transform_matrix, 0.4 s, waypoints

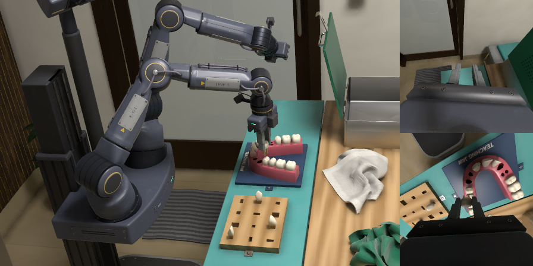R 503 88 132, -1 0 -100, 34 94 -1, 26. L 504 513 237, 17 74 -64, 97 -23 0, 27. Base. Camera 817 -1501 1195, -27 81 -52, 96 24 -12
right matrix: -0.940 0.341 -0.006 0.503 0.342 0.940 -0.004 0.088 0.004 -0.006 -1.000 0.132; gripper: 0.026
left matrix: 0.147 0.974 0.173 0.504 0.628 -0.227 0.744 0.513 0.764 0.000 -0.645 0.237; gripper: 0.027
base: 0.000 0.000 0.000

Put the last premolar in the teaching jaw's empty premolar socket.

right matrix: -0.996 -0.089 -0.007 0.503 -0.089 0.996 0.001 0.174 0.007 0.002 -1.000 0.129; gripper: 0.022
left matrix: 0.147 0.974 0.173 0.504 0.627 -0.227 0.745 0.513 0.765 -0.001 -0.644 0.237
